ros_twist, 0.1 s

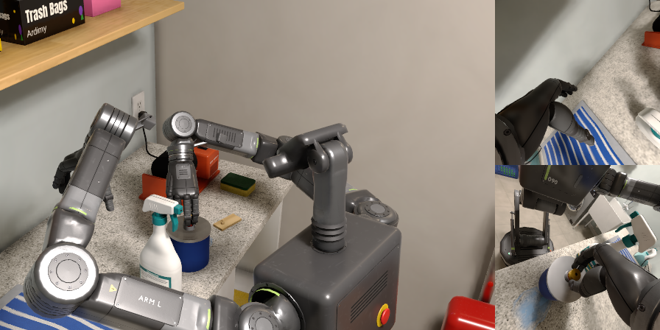R 453 -59 1014, 0 -1 -100, -76 65 0, 22, tips 15 28 125, 23 65 125, 6 65 126, -10 40 66, -21 40 59. L 497 192 1169, 0 0 -100, -100 0 0, 96, tips 15 12 123, 21 -106 124, 4 -106 125, -13 -107 122, -28 -104 102. Base. Camera -387 833 1831, 53 -70 -48, -78 -62 5

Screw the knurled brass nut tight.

right_twist: {linear: {x: 0.000, y: 0.000, z: 0.000}, angular: {x: -0.01, y: 0.00, z: -2.07}}
right_gripper: {position: 0.018}
right_thumb: {thumb_x: -0.001, thumb_y: 0.045, thumb_z: -0.008}
right_index: {index_x: 0.001, index_y: 0.016, index_z: 0.002}
right_middle: {middle_x: 0.008, middle_y: -0.023, middle_z: -0.007}
right_ring: {ring_x: 0.000, ring_y: 0.000, ring_z: 0.000}
right_little: {little_x: 0.000, little_y: 0.000, little_z: 0.000}
left_twist: {linear: {x: 0.000, y: 0.000, z: 0.000}, angular: {x: 0.00, y: 0.00, z: 0.00}}
left_gripper: {position: 0.096}
left_thumb: {thumb_x: 0.000, thumb_y: 0.000, thumb_z: 0.000}
left_index: {index_x: 0.000, index_y: 0.000, index_z: 0.000}
left_middle: {middle_x: 0.000, middle_y: 0.000, middle_z: 0.000}
left_ring: {ring_x: 0.000, ring_y: 0.000, ring_z: 0.000}
left_little: {little_x: 0.000, little_y: 0.000, little_z: 0.000}
cmd_vel: {linear: {x: 0.000, y: 0.000}, angular: {z: 0.00}}
